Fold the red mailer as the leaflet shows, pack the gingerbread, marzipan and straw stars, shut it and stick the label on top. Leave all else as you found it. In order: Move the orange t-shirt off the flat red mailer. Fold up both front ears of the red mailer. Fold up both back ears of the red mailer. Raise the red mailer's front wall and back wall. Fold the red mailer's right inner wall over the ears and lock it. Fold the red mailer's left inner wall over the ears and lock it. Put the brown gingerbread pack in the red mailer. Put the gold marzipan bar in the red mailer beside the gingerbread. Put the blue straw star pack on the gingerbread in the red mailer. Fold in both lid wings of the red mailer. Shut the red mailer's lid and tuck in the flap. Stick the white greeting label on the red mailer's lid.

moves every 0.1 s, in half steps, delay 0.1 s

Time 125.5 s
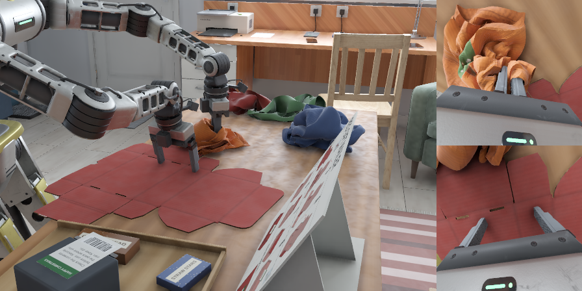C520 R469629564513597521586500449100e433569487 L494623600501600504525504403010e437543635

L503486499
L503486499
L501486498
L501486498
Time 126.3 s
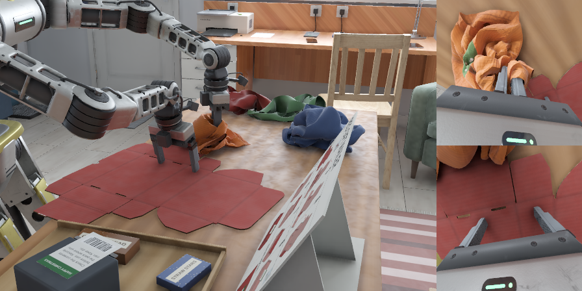C520 R469629564513597521586500449100e433569487 L494618600501600504526504403010e437540636

L500488500
L502488501
L502488501
L500488500
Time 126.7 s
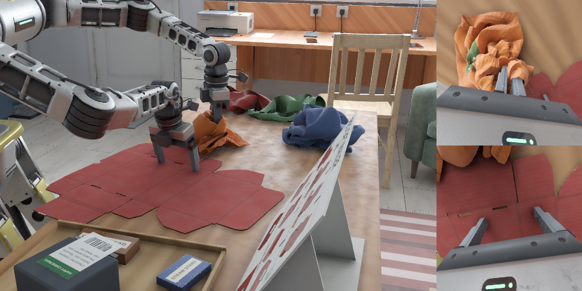C520 R469629564513597522586500449101e433569487 L494615600501600504526503403010e437539637

L500488500
L503488499
L503488499
L500486500
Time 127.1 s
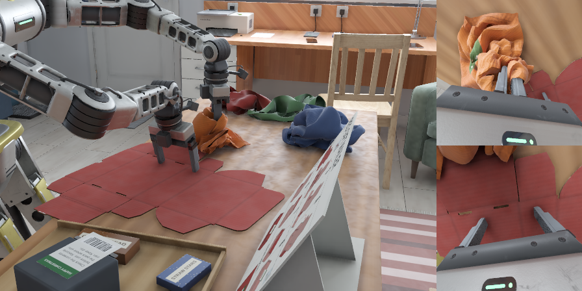C520 R469629565513597522586500449100e433569487 L494613600501600504526503403010e437538637

L500486500
L502488501
L502490501
hold
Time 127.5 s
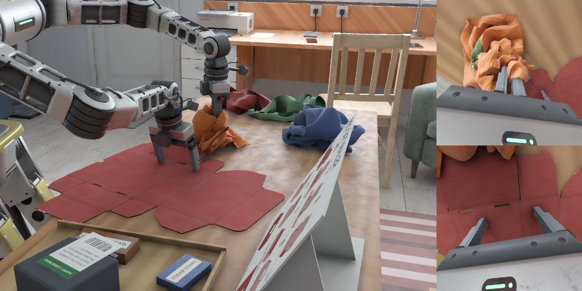C520 R469629565513597522586500450100e433569487 L494610600501600504526503403010e436537638

L500498500
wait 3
R498506499
R498508499
hold
hold
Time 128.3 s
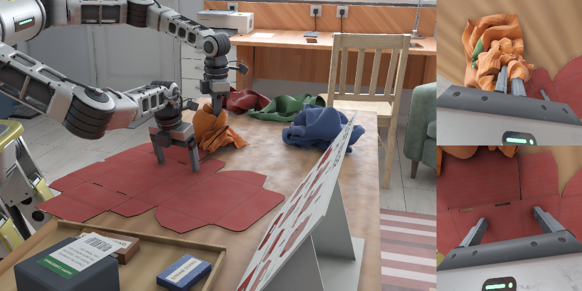C520 R469629565513597522586500450100e433569487 L494610600501600504526503403010e436537638

hold
L501498503
L502498508
L504498512
L504500512
L503500514
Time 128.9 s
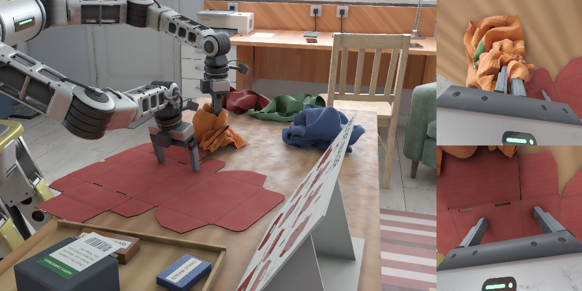C520 R469629565513597522586500450100e433569487 L494610601501600503526503403010e436537639

L503498514
L505498515
L505498515
R498508499 L505498515
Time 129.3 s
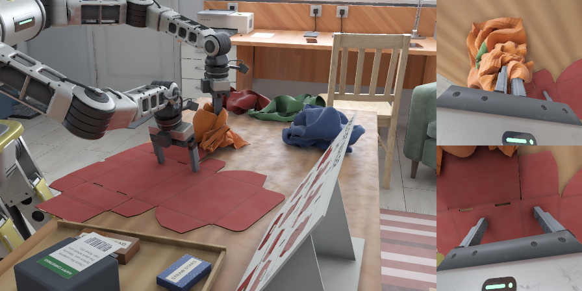C520 R469629565513597522586500450100e433569487 L494610603500600503526503403010e435537640

L505496515
L503496517
L505498518
L505498518
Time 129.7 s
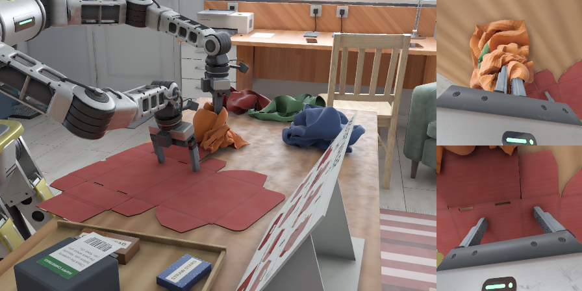C520 R469629565513597522586500450100e433569487 L494610606500600503526503403010e435537641

L505496518
L505496518
L505496518
L505496518
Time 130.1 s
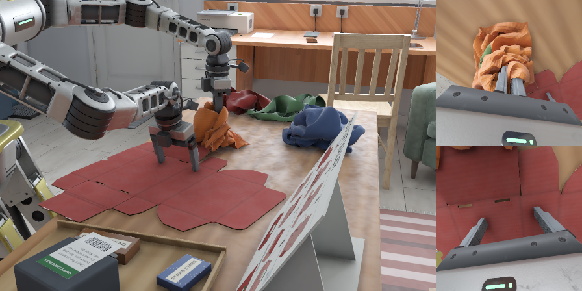C520 R469629565513597523587500450100e433569487 L494610608500600503525503403010e434537642

L507496519
L507496519
L505496518
L505496518
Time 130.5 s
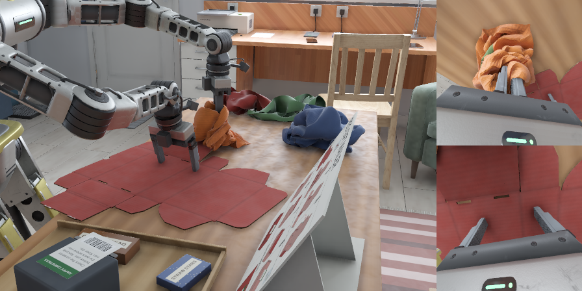C520 R469629565513597523587500450100e433569487 L495610610500600503525503403010e434537643

L505496518
L505496518
L504496519
L504498519
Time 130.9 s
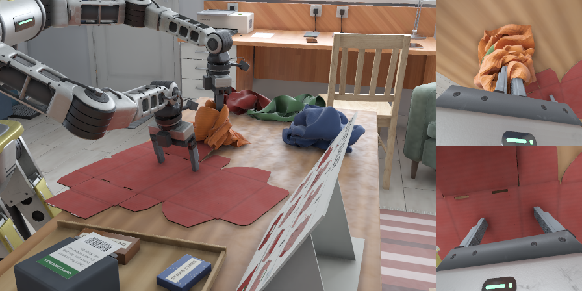C520 R469629565513597523587500450100e433569487 L495610613500600503526503403010e433537644

L505498518
R500500500500500500500 L501498496
hold
L502498494500500500500
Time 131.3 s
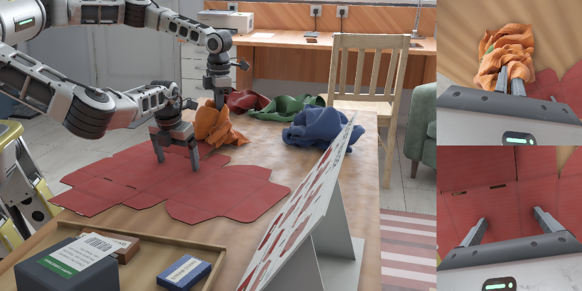C520 R469629566513596523587500450100e433569487 L495610613501600503526503403010e433538644

L502498501
hold
hold
hold
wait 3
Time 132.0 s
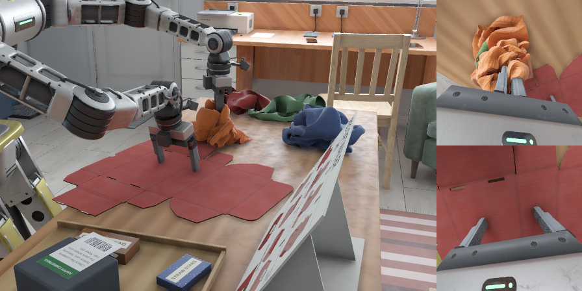C520 R469629565513597523587500450100e433569487 L495610613500600503526503403009e433538644

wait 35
R500508500 L500498500501498498500
R500514500
R500514500
hold
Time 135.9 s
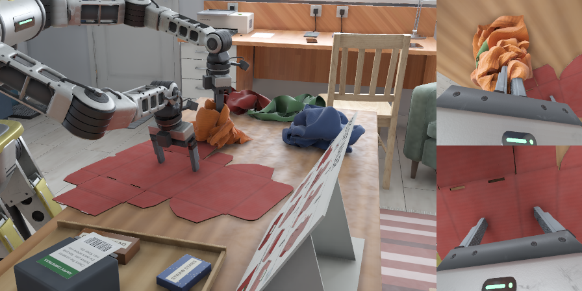C520 R469629565513596523587500450100e433569487 L495609613501600504526503404009e433537644

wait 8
L503500499
hold
hold
hold
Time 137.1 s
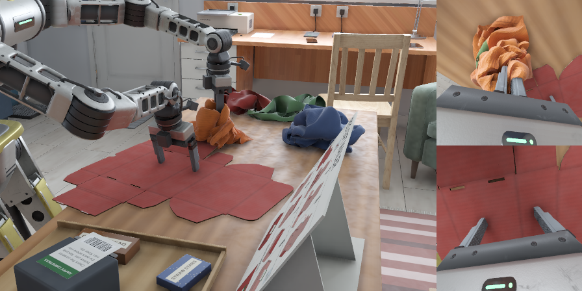C520 R469629565513597523587500450100e433569487 L495610613501600504526503404009e433538644

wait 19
L502500501
hold
hold
hold
hold
hold
hold
hold
hold
L502500501500500500500
L506498499501508498500
L509496497504520498500
L512496493504526498500
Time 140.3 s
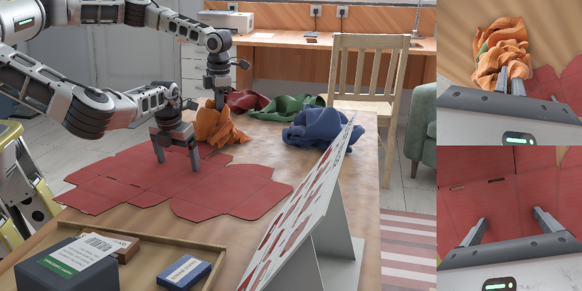C520 R469629565513597523587500450100e433569487 L496609613502600504522504402009e433537644

L511496495504526498500
L512496496504526498500
L512494496504528498500
L513494494504528498500
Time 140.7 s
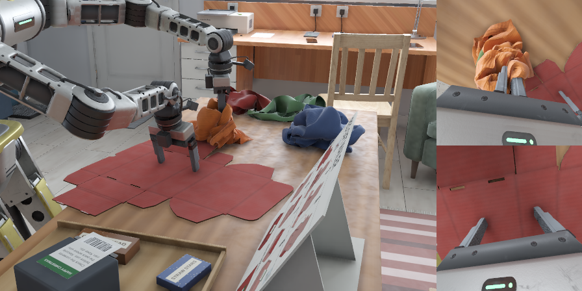C520 R469629565513597523587500450100e433569487 L498608612504600507502507400009e434537642

L512496493502528497500
L512498493502528497500
L512498496504528498500
L513498494504528498500e505494492
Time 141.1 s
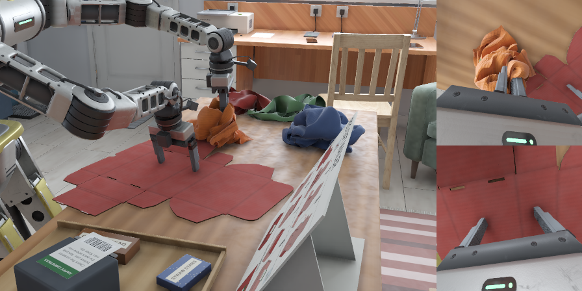C520 R469629565513597523587500450100e433569487 L500608611508599508481509402009e435537641

L512498493504528498500e505490492
L512498493502528497500
L513498492503528495500
L513500492505528496500
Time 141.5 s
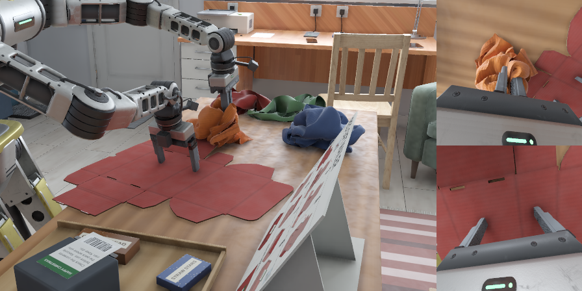C520 R469629565513596523587500450100e433569487 L502607609511599508462512408009e435536640

L513500492504528498500
L512502493504528498500
L512502493502530497500
L511502490502530497500
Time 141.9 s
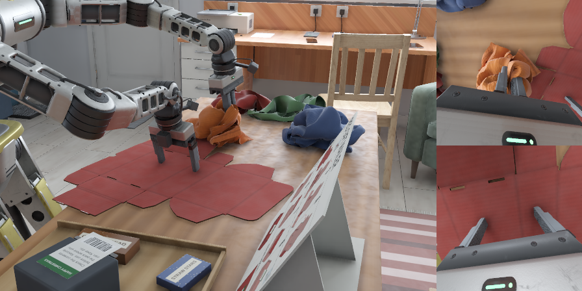C520 R469629565513596523586500450100e433569487 L504607608514599509444516419009e436536638

L513500492504530498500
L513500492505530496500
L511502490503528495500
L511502490502528497500
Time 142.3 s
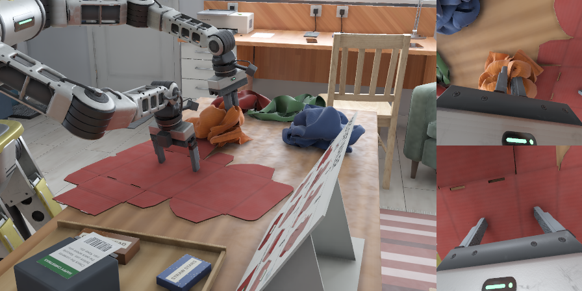C520 R469629565513596523586500450100e433569487 L506608606518598508427519434009e436537638

L512502489502530497500
L512502489502530497500
L511502490504530498500
L512502489505530496500e504498493
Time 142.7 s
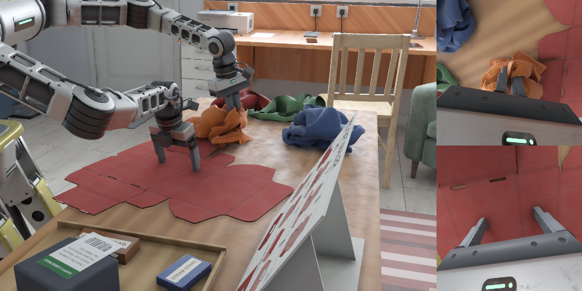C520 R469629565514596523586500449100e433569487 L508608604521598506415522451009e437538637

L512504489503530495500e502496497
L511504490502530497500
L511504490502528497500
L509506489502528497500
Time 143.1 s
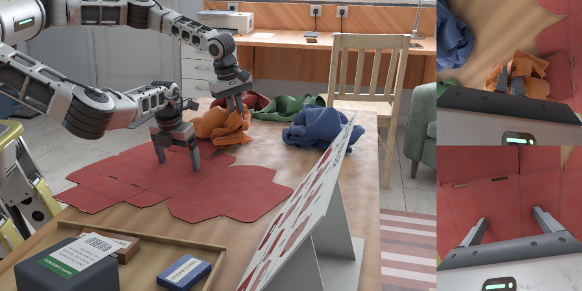C520 R469629565514596523586500449100e433569487 L510609602524597504407525472009e437538636

L510506488502530497500
L510506488504530498500
L510504488504530498500
L510504488502530497500
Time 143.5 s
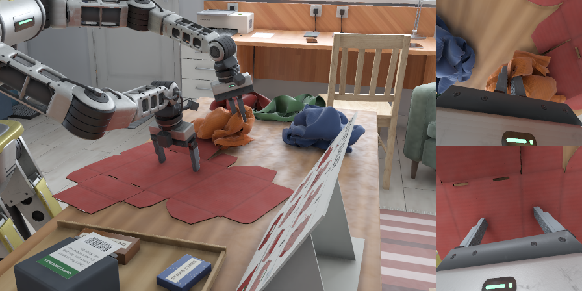C520 R469629565514596523586500449100e433569487 L512610600526596502404526493009e437539635

L509506489502530497500
L509506489503530495500
L509506489503530495500
L510506488502530497500
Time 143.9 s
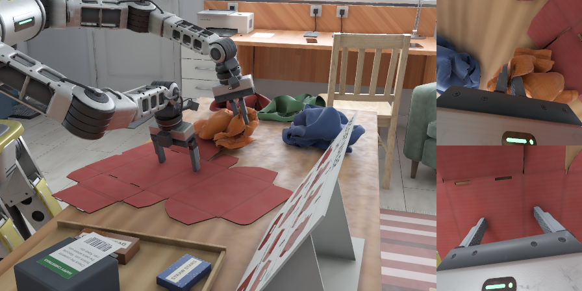C520 R469629565514596523586500449100e433569487 L513611598529596498405529515009e438540635

L510506488502530497500
L509506489504530498500e503500492
L508506488504528498500e503500492
L509506487502528497500e502506494
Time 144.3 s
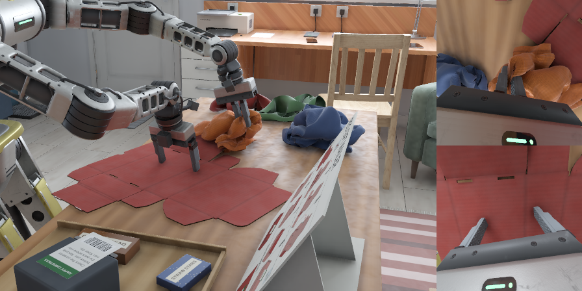C520 R469629565514596523586500449100e433569487 L515612597529595495411529535009e438541634

L509508487502526497500e503506492
L509506489501522498500
L509504489501518498500
L509506489
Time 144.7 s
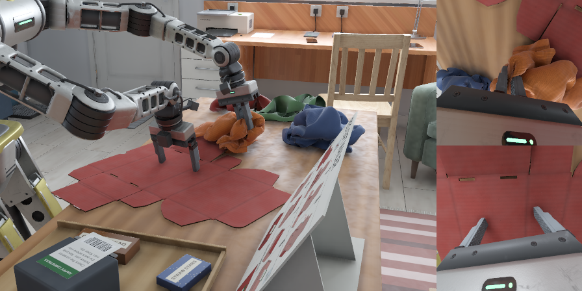C520 R469629565514596523586500449100e433569487 L516614595529595492419529551009e439542632

L509506487498504499500
L509506487
L508506488
L507506490
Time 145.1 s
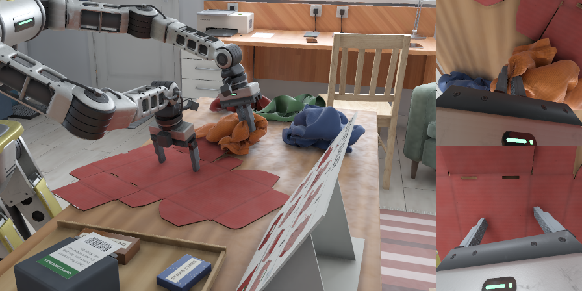C520 R469629565514596523586500449100e433569487 L518615593529595491421530553009e439544629

hold
hold
L501500498
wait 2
R497512501 L499516494502506504500
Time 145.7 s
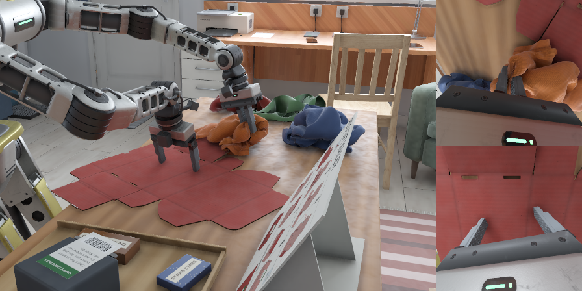C520 R469629565514596523586500449100e433569487 L518615592529595491421530553009e440544628

R497510501 L497532491504512508500
R498508499 L494540487503514509500
R498506499 L493540488503512509500
R500504500 L492540490505512511500
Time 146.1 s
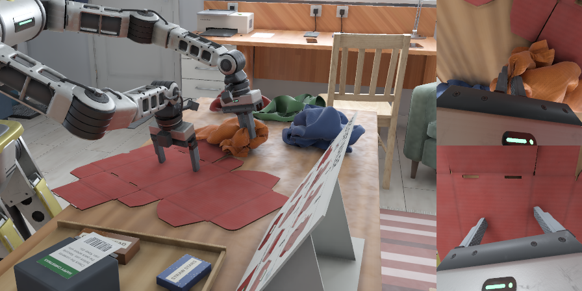C520 R469629565513596523586500449100e433569487 L518620591525597491423525559009e441547623

R500502500 L491538492505512511500
L488526504502508508500
R502502501500498500500 L481516518499504504500
R502502501500492500500 L477510531
